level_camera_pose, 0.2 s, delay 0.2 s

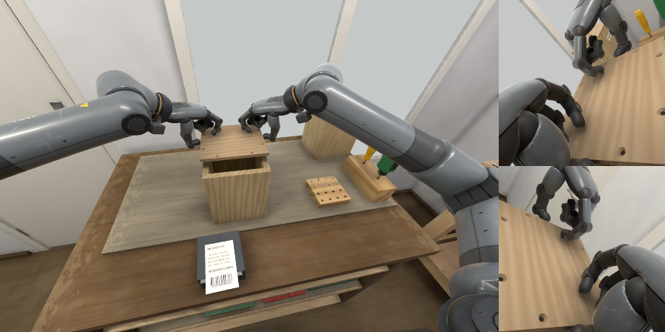R 22 302 462, -21 97 12, -87 -24 43, 21, tips 16 20 108, 26 71 109, 6 44 75, -13 40 67. L -124 300 439, 17 97 18, -70 25 -67, 21, tips 17 -20 108, 26 -72 109, 6 -44 75, -13 -40 67. Base. Head -8 43. Camera 573, 0 68 73, 100 0 0
R505575365479597512413476543021t500500500i500500500m500500500r500500500 L469575360517597518430525433021t500500500i500500500m500500500r500500500 B500500500 E500500

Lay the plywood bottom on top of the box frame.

R506579357476596512414474543006t504506498 L471578352519596519430527434005t504492497
